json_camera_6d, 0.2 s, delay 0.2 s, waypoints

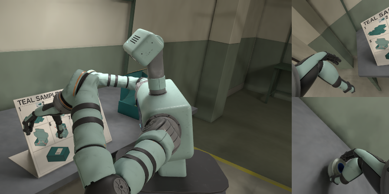R -400 30 1630, -14 94 32, -74 -31 60, 49, tips 13 10 105, 18 71 105, 3 73 105. L -291 103 793, -20 87 45, 98 18 8, 75, tips 13 5 104, 18 -83 106, 3 -83 106. Base. Camera 1441, 14 -94 -32
{"right": {"position": [-0.400, 0.030, 1.630], "rotation": [-0.661, 0.150, -0.735, -0.737, -0.314, 0.598], "gripper": 0.049, "thumb": [0.013, 0.010, 0.105], "index": [0.018, 0.071, 0.105], "middle": [0.003, 0.073, 0.105]}, "left": {"position": [-0.291, 0.103, 0.793], "rotation": [0.012, -0.454, 0.891, 0.980, 0.183, 0.081], "gripper": 0.075, "thumb": [0.013, 0.005, 0.104], "index": [0.018, -0.083, 0.106], "middle": [0.003, -0.083, 0.106]}, "base": [0.000, 0.000, 0.000]}

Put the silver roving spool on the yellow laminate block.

{"right": {"position": [-0.326, 0.030, 1.576], "rotation": [-0.416, 0.241, -0.877, -0.899, -0.252, 0.358], "gripper": 0.034, "thumb": [0.015, 0.039, 0.098], "index": [0.017, 0.052, 0.103], "middle": [0.004, 0.061, 0.103]}, "left": {"position": [-0.291, 0.103, 0.792], "rotation": [0.018, -0.454, 0.891, 0.980, 0.185, 0.075], "gripper": 0.074, "thumb": [0.012, 0.004, 0.104], "index": [0.018, -0.082, 0.106], "middle": [0.003, -0.083, 0.106]}, "base": [0.000, 0.000, 0.000]}
